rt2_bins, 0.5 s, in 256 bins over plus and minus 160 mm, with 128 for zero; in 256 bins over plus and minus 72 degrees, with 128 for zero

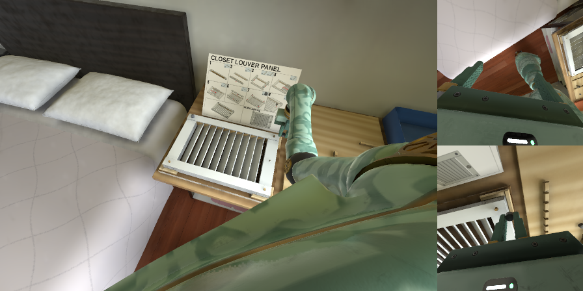R 386 -508 883, -1 -1 -100, -72 -70 1, 16. L 392 413 1369, 0 0 -100, 0 -100 0, 110. Base. Head -28 56. Camera 89 -33 1517, 49 -26 -83, -47 -88 0

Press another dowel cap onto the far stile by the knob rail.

0 146 135 118 128 128 128 255 128 128 128 128 128 128 0 128 128 128 128 128
